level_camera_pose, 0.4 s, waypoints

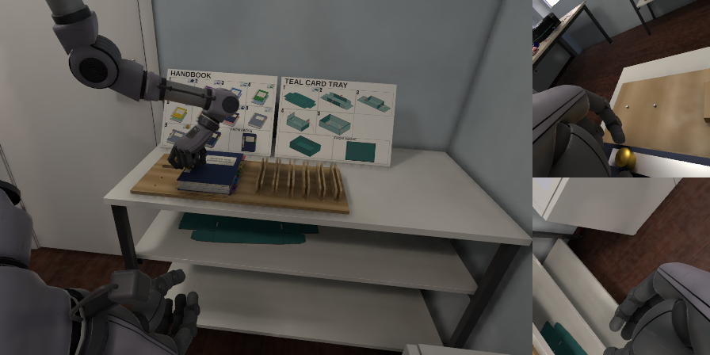R -88 307 265, 15 23 96, 33 91 -27, 16, tips 15 31 124, 22 62 125, 5 62 125, -12 63 122, -31 63 109. L -209 437 830, 0 100 0, 82 0 58, 16, tips 15 -25 108, 23 -68 109, 5 -43 70, -12 -41 61, -27 -39 56. Base. Camera 491, 2 48 88, 100 -5 0
R478577316515523596533591473016t500500500i500500500m500500500r500500500l500500500 L448609457500600500582500558016t500500500i500500500m500500500r500500500l500500500 B500500500

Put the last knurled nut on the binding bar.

Ri500501500m500500501 L449604460500600500559500581014t500498500i500501500m500500504r500501504l500501504
